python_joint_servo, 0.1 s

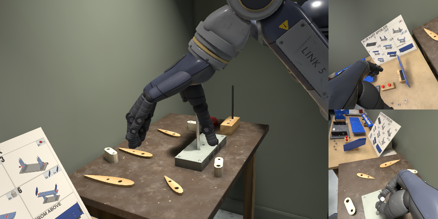R joints 60 97 -97 117 104 -41 27, 386 -76 205, -31 34 -89, 83 55 -8, 1, tips 14 30 125, 17 50 125, 7 43 68, -9 40 61, -20 38 55. L joints 97 73 -41 101 83 -103 -6, 339 486 323, 0 0 -100, -100 0 0, 96, tips 15 12 123, 21 -106 124, 4 -106 125, -13 -107 122, -28 -104 102. Torso joints 582. Base. Camera 242 918 509, 24 -92 -30, -97 -23 -6
right.servo_j([1.043, 1.697, -1.696, 2.035, 1.819, -0.714, 0.474])
right.gripper.move(0.001)
right.move_thumb(0.014, 0.030, 0.125)
right.move_index(0.017, 0.050, 0.125)
right.move_middle(0.007, 0.043, 0.068)
right.move_ring(-0.009, 0.040, 0.061)
right.move_little(-0.020, 0.038, 0.055)
left.servo_j([1.692, 1.270, -0.721, 1.771, 1.444, -1.797, -0.108])
left.gripper.move(0.096)
left.move_thumb(0.015, 0.012, 0.123)
left.move_index(0.021, -0.106, 0.124)
left.move_middle(0.004, -0.106, 0.125)
left.move_ring(-0.013, -0.107, 0.122)
left.move_little(-0.028, -0.104, 0.102)
torso.move(0.582)
base.move(0.000, 0.000, 0.000)

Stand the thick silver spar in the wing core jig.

right.servo_j([1.036, 1.682, -1.735, 2.042, 1.768, -0.685, 0.490])
right.gripper.move(0.000)
right.move_thumb(0.016, 0.039, 0.123)
right.move_index(0.017, 0.047, 0.123)
right.move_ring(-0.010, 0.040, 0.061)
right.move_little(-0.020, 0.039, 0.055)
